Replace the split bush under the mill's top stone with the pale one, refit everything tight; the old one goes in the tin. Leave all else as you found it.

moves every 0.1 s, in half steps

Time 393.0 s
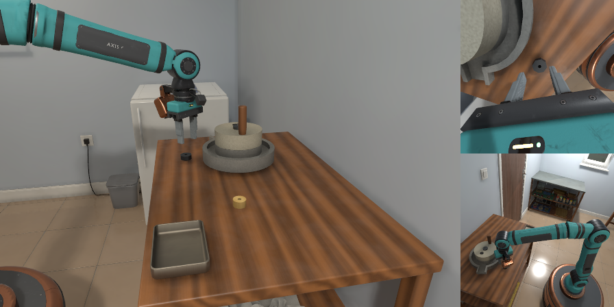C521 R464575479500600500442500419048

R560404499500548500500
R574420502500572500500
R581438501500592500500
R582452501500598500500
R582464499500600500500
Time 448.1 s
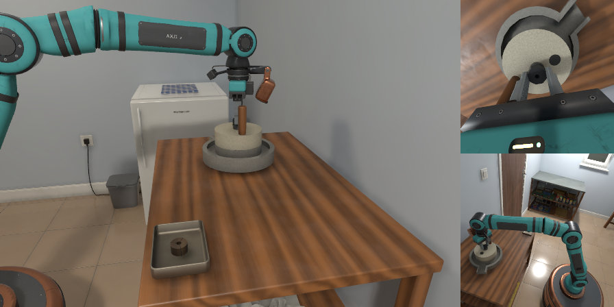C521 R504563480500600500509500600034

R498502498500628500500
R497502499500628500500
R497500499500628500500
R499500499500628500500
R498500499500628500500
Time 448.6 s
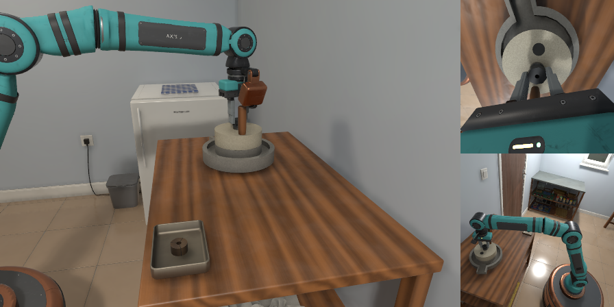C521 R504563480500600500592500539034

R498500499500628500500
R498500500500628500500
R498500500500626500500
R498502500500626500500
R497502499500620500500
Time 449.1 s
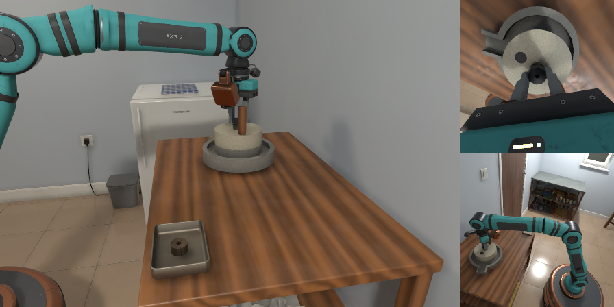C521 R504563480500600500584500445034

R499500498500586500500
hold
R498500499
hold
hold
R498500499500500500511
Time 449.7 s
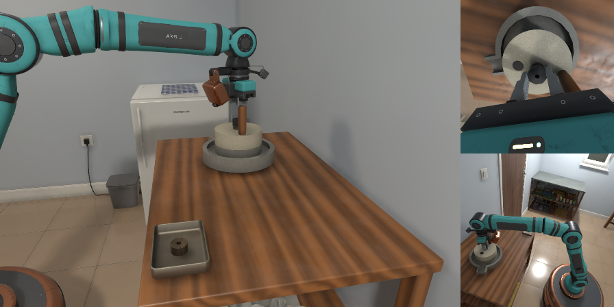C521 R504563480500600500558500419034

hold
hold
R498498499
R498496499500478500500
R498498499500436500500
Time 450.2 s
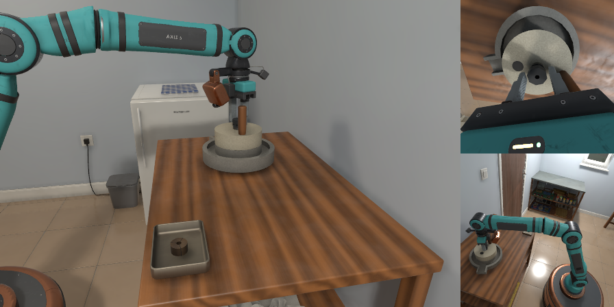C521 R504564480500600500560500420045

R498496499500398500500
R499498499500378500500
R497496500500374500500
R497498499500372500500
R498496499500374498500
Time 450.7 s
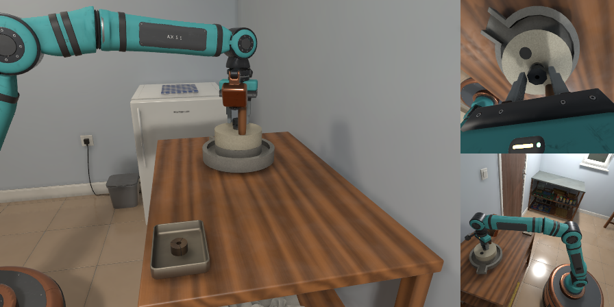C521 R504564480499600500600501495045

R498496498500374498500
R498496500500374498500
R498498499500374500500
R498498499500374500500
R499496499500374500500
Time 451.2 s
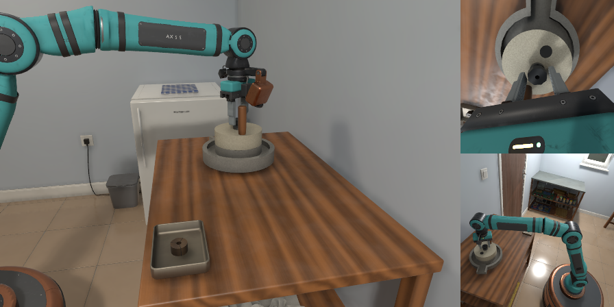C521 R504564480500600500559500580045

R499496498500374500500
R499496498500374500500
R500498498500374500500
R498498498500374500500
R498496500500374500500
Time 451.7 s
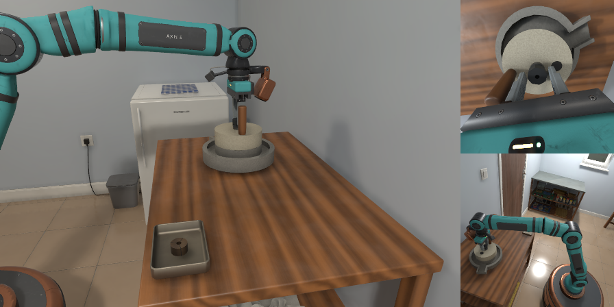C521 R504563480500600499466501594045

R498496499500374500500
R498496499502374501500
R499498499501374501500
R499498498500374500500
R499498498500374500500
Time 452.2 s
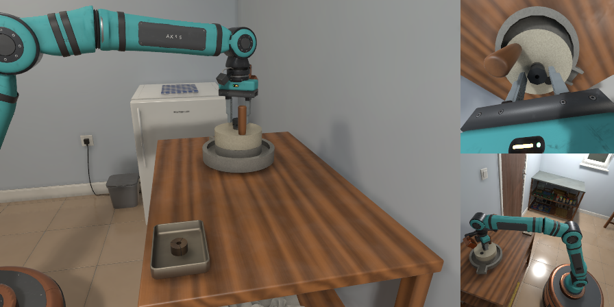C521 R504563480500600500403500524045

R498496499500374500500
R498496498500374500500
R498496500500374500500
R498498499500374500500
R498498499500374500500
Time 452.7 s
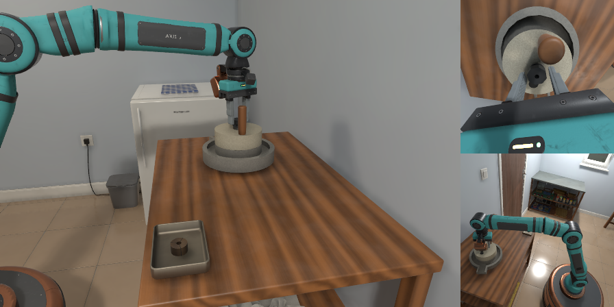C521 R504563480500600500420500440045

R499498499500374500500
R499496498498396501500
R500496500498438501500
hold
hold
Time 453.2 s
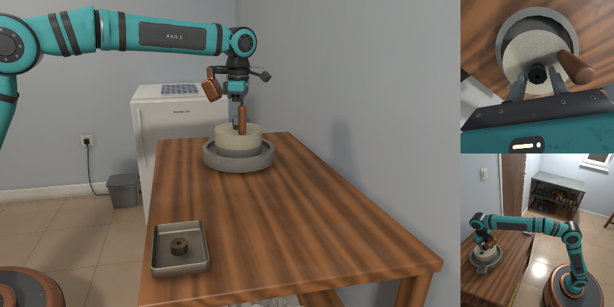C521 R504563480500600500484500401045

R498498498500502500460
R498498498500502500460
R498498498500500500465
hold
R498498498500524500500
